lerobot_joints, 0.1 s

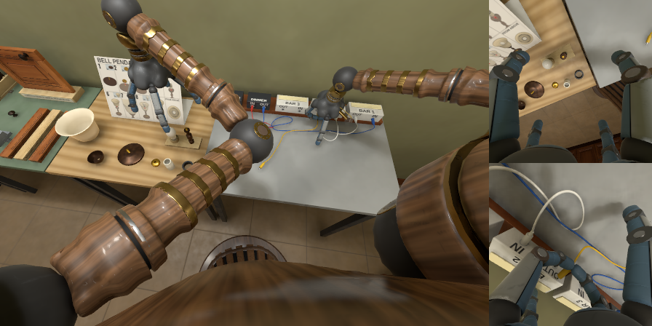R joints 68 89 -116 102 70 -57 -30, 669 -485 59, 21 -7 -98, 31 95 0, 0, tips 0 -4 162, 126 0 172, 0 16 162, -126 0 172. L joints -54 69 69 107 -74 -115 44, 657 165 287, 0 0 -100, 0 -100 0, 195, tips 0 110 179, 110 0 179, 0 -110 179, -110 0 179. Torso joints 423. Base. Camera 102 -17 799, 47 -8 -88, -18 -98 0
{"right_j1.pos": 68.4, "right_j2.pos": 88.7, "right_j3.pos": -116.4, "right_j4.pos": 101.7, "right_j5.pos": 70.4, "right_j6.pos": -57.4, "right_j7.pos": -30.4, "right_grip.pos": 0, "right_thumb_x.pos": 0.0, "right_thumb_y.pos": -3.7, "right_thumb_z.pos": 161.8, "right_index_x.pos": 126.3, "right_index_y.pos": 0.3, "right_index_z.pos": 171.6, "right_middle_x.pos": -0.3, "right_middle_y.pos": 15.8, "right_middle_z.pos": 161.5, "right_ring_x.pos": -126.3, "right_ring_y.pos": -0.2, "right_ring_z.pos": 171.9, "left_j1.pos": -53.6, "left_j2.pos": 68.9, "left_j3.pos": 68.7, "left_j4.pos": 107.5, "left_j5.pos": -74.3, "left_j6.pos": -115.5, "left_j7.pos": 43.7, "left_grip.pos": 100, "left_thumb_x.pos": 0.0, "left_thumb_y.pos": 109.8, "left_thumb_z.pos": 178.8, "left_index_x.pos": 109.7, "left_index_y.pos": 0.0, "left_index_z.pos": 178.8, "left_middle_x.pos": 0.0, "left_middle_y.pos": -109.7, "left_middle_z.pos": 178.8, "left_ring_x.pos": -109.8, "left_ring_y.pos": 0.0, "left_ring_z.pos": 178.8, "t1.pos": 423.2, "forward.pos": 0.0, "left.pos": 0.0, "turn_left.pos": 0.0}

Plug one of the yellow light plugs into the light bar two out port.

{"right_j1.pos": 68.3, "right_j2.pos": 88.4, "right_j3.pos": -116.7, "right_j4.pos": 101.6, "right_j5.pos": 69.6, "right_j6.pos": -57.3, "right_j7.pos": -30.1, "right_grip.pos": 0, "right_thumb_x.pos": 0.0, "right_thumb_y.pos": -2.5, "right_thumb_z.pos": 160.8, "right_index_x.pos": 129.3, "right_index_y.pos": 0.3, "right_index_z.pos": 169.6, "right_middle_x.pos": -0.3, "right_middle_y.pos": 14.8, "right_middle_z.pos": 160.5, "right_ring_x.pos": -129.3, "right_ring_y.pos": -0.2, "right_ring_z.pos": 169.9, "left_j1.pos": -53.6, "left_j2.pos": 68.9, "left_j3.pos": 68.7, "left_j4.pos": 107.5, "left_j5.pos": -74.3, "left_j6.pos": -115.5, "left_j7.pos": 43.7, "left_grip.pos": 100, "left_thumb_x.pos": 0.0, "left_thumb_y.pos": 109.8, "left_thumb_z.pos": 178.8, "left_index_x.pos": 109.7, "left_index_y.pos": 0.0, "left_index_z.pos": 178.8, "left_middle_x.pos": 0.0, "left_middle_y.pos": -109.7, "left_middle_z.pos": 178.8, "left_ring_x.pos": -109.8, "left_ring_y.pos": 0.0, "left_ring_z.pos": 178.8, "t1.pos": 423.3, "forward.pos": -0.2, "left.pos": 0.1, "turn_left.pos": 0.0}
